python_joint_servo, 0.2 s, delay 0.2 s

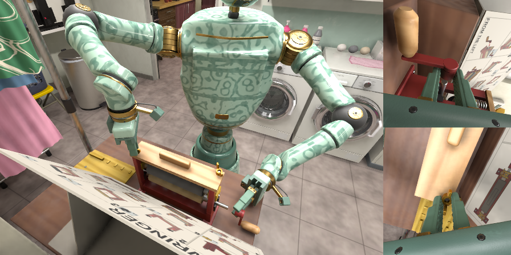R joints 128 45 -127 100 136 -88 147, 490 -268 206, -1 1 -100, 97 23 -1, 15. L joints 68 35 -105 93 -55 -43 58, 572 42 78, 76 -64 -5, 5 -2 100, 22. Torso joints 338. Base. Camera 868 -64 619, -77 -8 -64, -11 99 1
right.servo_j([2.238, 0.791, -2.213, 1.747, 2.373, -1.538, 2.567])
right.gripper.move(0.015)
left.servo_j([1.181, 0.607, -1.825, 1.617, -0.965, -0.746, 1.007])
left.gripper.move(0.022)
torso.move(0.338)
base.move(0.000, 0.000, 0.000)

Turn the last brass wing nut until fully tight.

right.servo_j([2.240, 0.790, -2.213, 1.747, 2.376, -1.540, 2.568])
right.gripper.move(0.040)
left.servo_j([1.181, 0.607, -1.826, 1.617, -0.965, -0.746, 1.006])
left.gripper.move(0.000)
